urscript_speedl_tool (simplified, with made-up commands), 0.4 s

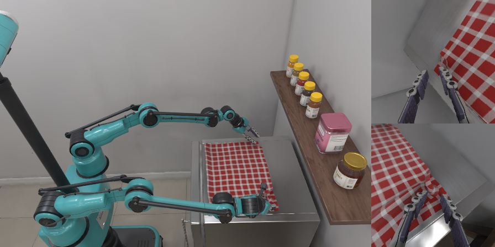R 275 1132 711, 45 74 49, 72 2 -69, 41. L 295 1123 1136, 62 79 0, -55 44 -71, 32. Camera 2005, -6 65 76, 100 9 0

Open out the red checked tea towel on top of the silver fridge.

right: speedl(in_tool([-0.001, 0.003, 0.000, 0.00, 0.00, 0.00]), a=5)
right: rq_move(164)
left: speedl(in_tool([0.000, 0.000, 0.001, 0.01, 0.01, 0.00]), a=5)
left: rq_move(185)
